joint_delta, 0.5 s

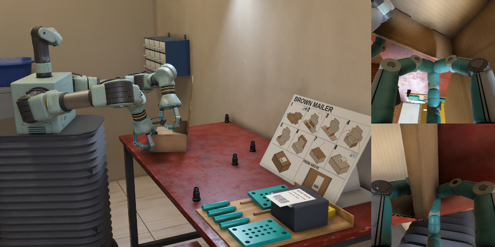R joints 103 23 -108 119 -120 73 23, 448 -12 19, 20 21 -96, -54 -79 -29, 9, tips 0 -13 131, 10 8 130, -8 8 130. L joints 87 19 -72 89 -126 104 96, 552 -6 100, 12 -33 -94, 51 83 -22, 0, tips 0 8 133, 6 -3 133, -6 -3 134. Torso joints 182. Base. Camera 624 -1772 604, -1 96 -26, 100 0 -3

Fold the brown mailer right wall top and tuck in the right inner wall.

R500503501502499498501491t500511489i490486489m501500500 L500498499498499500501500t500498499i497502497m505503496 B508441531
